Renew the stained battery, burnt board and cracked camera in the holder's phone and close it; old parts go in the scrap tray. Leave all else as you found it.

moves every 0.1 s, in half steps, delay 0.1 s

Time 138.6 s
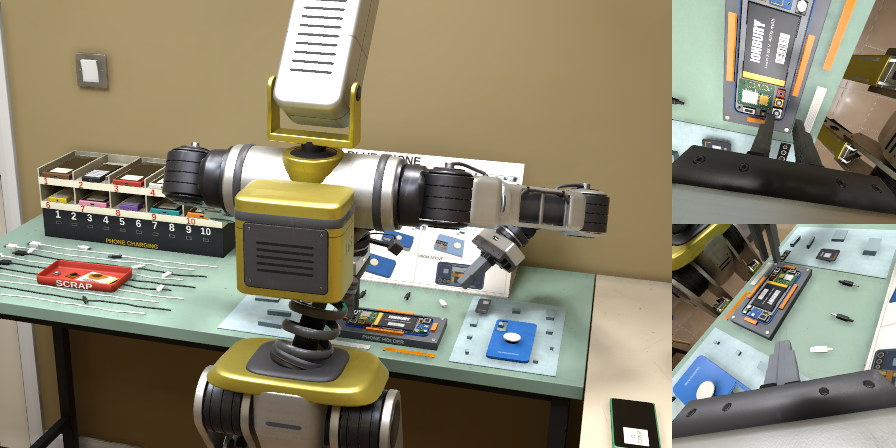C519 R568696712429564472463500593000e613638659 L510702686500600501473501404026e447655720

L484516444498502500500
L490514463
L495508483
L499502494
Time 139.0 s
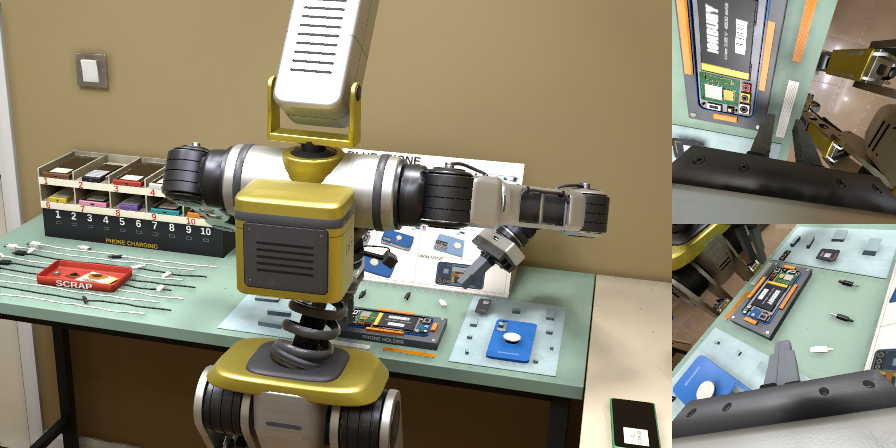C519 R568696712429564472463500593000e613638659 L507704678500600500472500404026e448658718

hold
hold
L500514500
L502528500
L502532498
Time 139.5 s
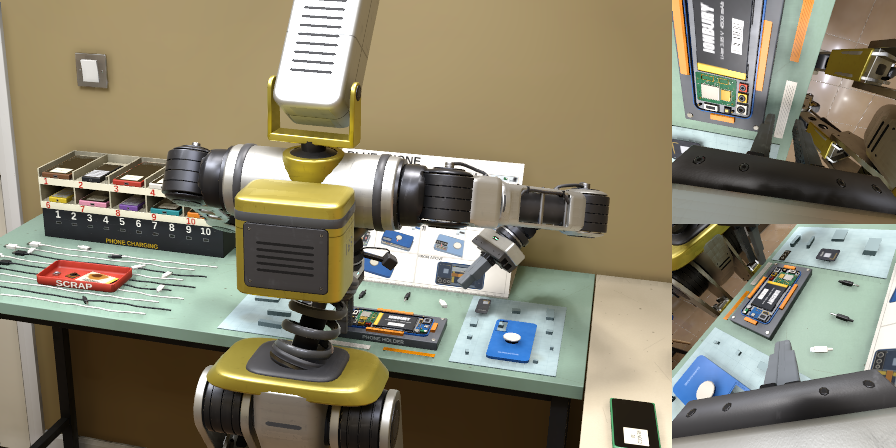C519 R568696712429564472463500593000e613638659 L507707677500600500472500404026e448659717

L500532500
L500524500
L500516500
L500508500
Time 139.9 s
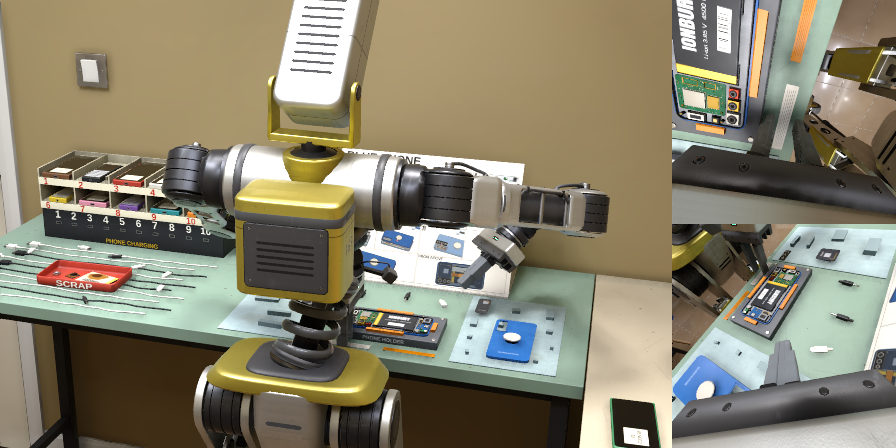C519 R568696712429564472463500593000e613638659 L508713677500600500472500404026e447661716

L500504500
L500502500
hold
L500500500500500500484
